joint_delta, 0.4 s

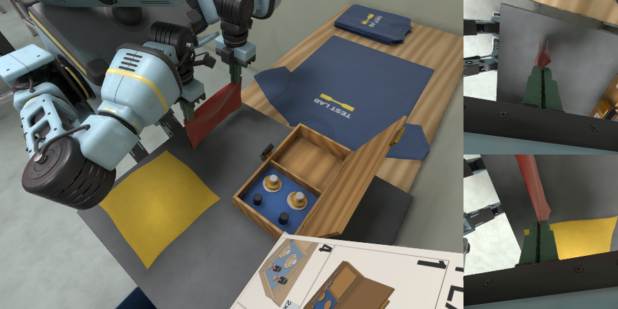R joints 129 18 -74 123 108 -100 19, 324 -31 1002, -1 1 -100, 100 -2 -1, 2. L joints 149 48 -94 137 -63 89 -2, 326 173 1002, -1 1 -100, 100 -1 -1, 2. Torso joints 358. Base. Camera 718 -310 1464, -38 44 -81, 77 63 -2

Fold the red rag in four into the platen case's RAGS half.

R447516452471417517437498 L430491457465402477468498 B500500500
